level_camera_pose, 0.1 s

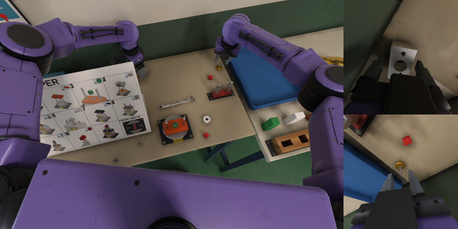R 233 604 549, 7 97 23, -96 0 27, 40. L -168 645 522, 0 100 0, 66 0 -75, 82. Base. Head 6 66. Camera 679, 0 91 41, 100 0 0
R558651387507597523404500527040 L458661380500600500566500425082 B500500500 E500500

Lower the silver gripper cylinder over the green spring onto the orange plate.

hold
